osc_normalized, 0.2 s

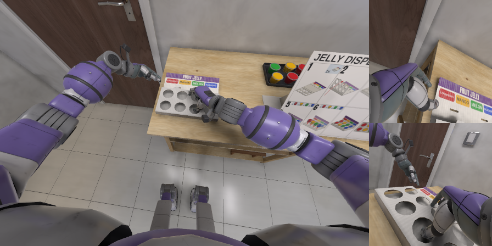R 479 -15 29, 21 37 -90, 87 34 35, 40, tips 15 10 124, 15 86 125, 6 43 74, -10 40 66. L 609 166 35, -9 -84 -54, -85 -22 48, 22, tips 15 -21 124, 15 -73 125, 6 -44 73, -10 -41 65. Base. Head 3 65. Camera 141 3 505, 43 3 -90, 6 -100 0

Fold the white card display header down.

[0.000, 0.000, 0.000, 0.000, 0.000, 0.000, 0.38, 0.001, 0.027, -0.001, 0.006, -0.031, 0.000, 0.000, 0.000, -0.018, 0.000, 0.000, -0.015, 0.091, -0.080, -0.045, 0.087, -0.107, 0.046, 0.53, 0.000, 0.000, 0.000, 0.000, 0.000, 0.000, 0.000, 0.000, 0.000, 0.000, 0.000, 0.000, 0.000, 0.000, 0.000, 0.000, 0.000]
